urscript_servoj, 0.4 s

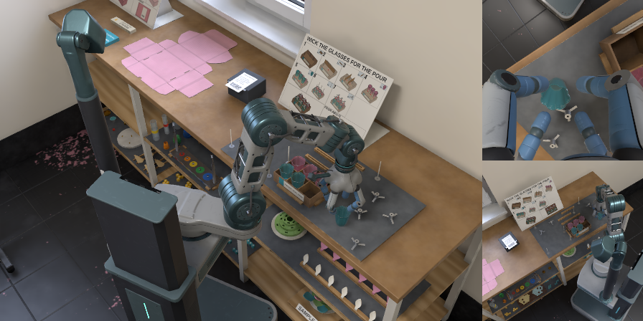R joints 81 -37 7 120 -1 53 -35, 316 -382 100, 0 1 -100, 99 -14 0, 58, tips 0 -38 157, 38 0 157, 0 38 158, -38 0 157. Torso joints 541. Base. Camera -783 -666 1385, 62 35 -70, 46 -89 -4
servoj([1.4134, -0.6463, 0.1251, 2.1005, -0.0129, 0.9184, -0.6135])
rq_move(163)
set_thumb([0.000, -0.038, 0.157])
set_index([0.038, 0.000, 0.157])
set_middle([0.000, 0.038, 0.158])
set_ring([-0.038, 0.000, 0.157])
set_torso([0.541])
set_base([0.000, 0.000, 0.0000])

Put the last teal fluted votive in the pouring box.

servoj([1.4351, -0.6443, 0.1491, 2.0679, 0.0050, 0.9233, -0.7415])
set_middle([0.000, 0.038, 0.157])
set_base([0.000, 0.000, -0.0002])
